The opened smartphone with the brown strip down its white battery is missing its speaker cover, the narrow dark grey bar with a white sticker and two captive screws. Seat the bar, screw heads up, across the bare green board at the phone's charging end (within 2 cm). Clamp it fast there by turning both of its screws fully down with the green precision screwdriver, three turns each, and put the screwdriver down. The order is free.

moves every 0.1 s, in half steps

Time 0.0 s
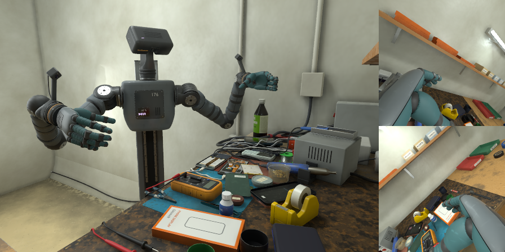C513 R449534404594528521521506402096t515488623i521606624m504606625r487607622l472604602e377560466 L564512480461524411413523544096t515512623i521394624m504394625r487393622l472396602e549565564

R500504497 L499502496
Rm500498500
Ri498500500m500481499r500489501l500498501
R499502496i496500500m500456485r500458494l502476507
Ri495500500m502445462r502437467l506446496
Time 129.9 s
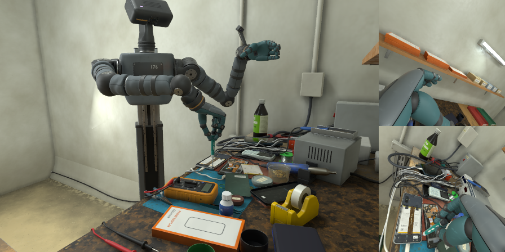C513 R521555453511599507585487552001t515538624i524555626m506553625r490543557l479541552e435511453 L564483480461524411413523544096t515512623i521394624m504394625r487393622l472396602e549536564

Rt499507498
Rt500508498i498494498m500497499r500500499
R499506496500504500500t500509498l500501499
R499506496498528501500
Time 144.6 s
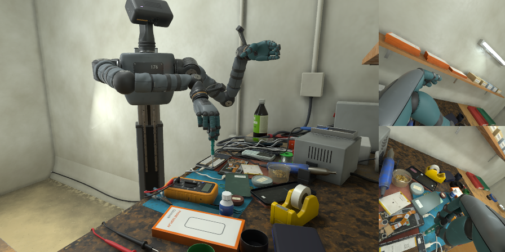C513 R520555454506599488529487405001t514539624i525555626m505553625r490543556l478542551e446510459 L564483480461524411413523544096t515512623i521394624m504394625r487393622l472396602e549535564

hold
R500500500
R499492498501498502500
R498490497501470502500m501497499
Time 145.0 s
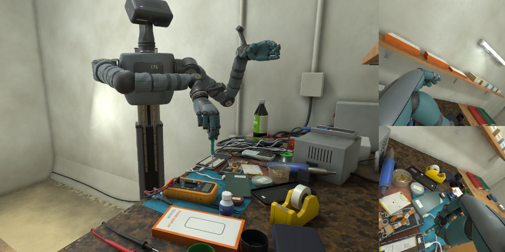C513 R520554454505599488530487405001t514538624i525555626m505553625r490543556l478542551e446509459 L564483480461524411413523544096t515512623i521394624m504394625r487393622l472396602e549535564

R495494494500432500500t500505498i498495498m501498499
R492500493500410500500t500506498i498494498l501500501e417488457
R492502493500404500500t502508497m500496498e415486464
R497502492500410500500t502509497e432488477
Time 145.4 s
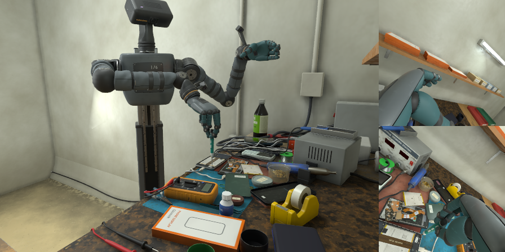C513 R519553453510599493578488439002t514538624i524556626m506554625r490543556l478542551e430507451 L563483480461524411413523544096t515512623i521394624m504394625r487393622l472396602e549536564

R500504493502418499500e456474486
R500504493502426499500l500500499e477444490
R498500491502436499500i498493497
R500498490500444500500t500508497
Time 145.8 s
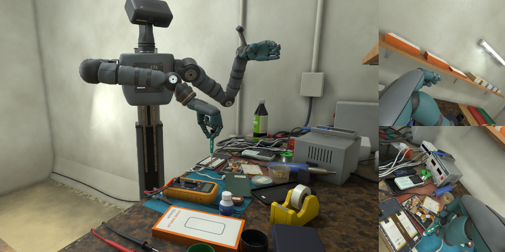C513 R519553453512599500599488489001t515538624i525556626m506553625r490543556l478542551e424500449 L564483480461524411413523544096t515512623i521394624m504394625r487393622l472396602e549536564

R503502490499446498500
R501504492500442500500
R501504492500438500500
R502504493500434500500
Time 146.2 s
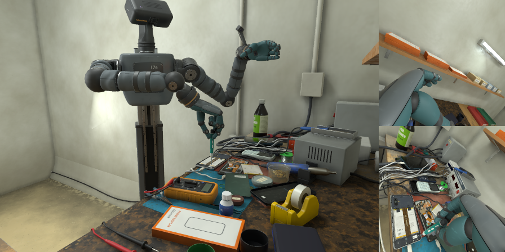C513 R520553452511599505594488531001t515538624i525556626m506553625r490543556l478542551e428508450 L564483480461524411413523544096t515512623i521394624m504394625r487393622l472396602e549536564

R502504496500450497500
R502504496500476497500
Rt500507498i498494498m500497499
Rt500505498i498495498m500498499l500500501
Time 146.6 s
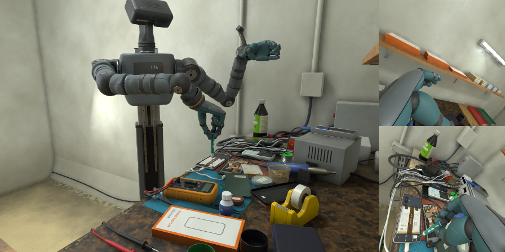C513 R520553452511599508584486552001t515538624i524556626m506553625r490543556l478542551e435510453 L564483480461524411413523544096t515512623i521394624m504394625r487393622l472396602e549536564

Rr499500501
R501504494
R502506493
R504510495
